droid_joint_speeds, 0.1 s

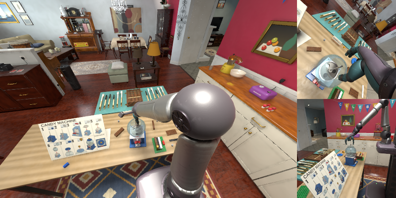R joints -19 11 1 121 -35 14 44, 477 135 275, -1 -1 -100, 99 11 -1, 74, tips 15 5 125, 24 92 126, 6 94 125, -10 40 66, -21 39 60. Torso joints 755. Base. Camera 23 138 853, 73 -15 -66, -20 -98 0

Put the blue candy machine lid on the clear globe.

[1.03, 0.37, 0.54, -0.47, 0.90, 0.05, -1.50, 0.41, -0.001, 0.015, 0.002, 0.000, -0.052, 0.000, 0.000, -0.038, 0.000, 0.000, 0.000, 0.000, 0.000, 0.000, 0.000, 0.000, 0.000, 0.000, 0.00]
